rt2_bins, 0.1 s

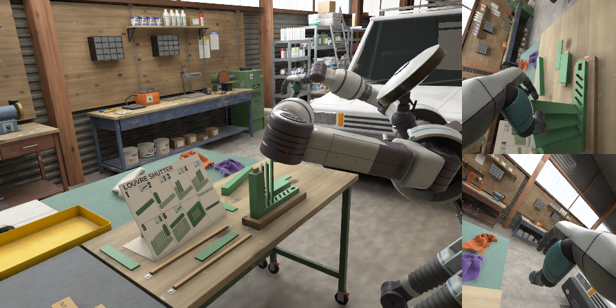R 686 -658 425, 39 -30 -87, 70 -52 49, 57, tips 22 19 153, 29 96 155, 6 97 155. L 626 -30 244, 41 25 -87, -44 90 5, 18, tips 24 -31 134, 25 -83 137, 9 -56 78. Base. Camera 282 1307 708, 35 -89 -30, -93 -35 -6

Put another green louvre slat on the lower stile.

0 128 128 128 128 128 128 133 128 128 128 128 128 128 128 128 128 127 129 127 128 128 128 250 128 128 128 128 128 128 128 128 128 128 128 128
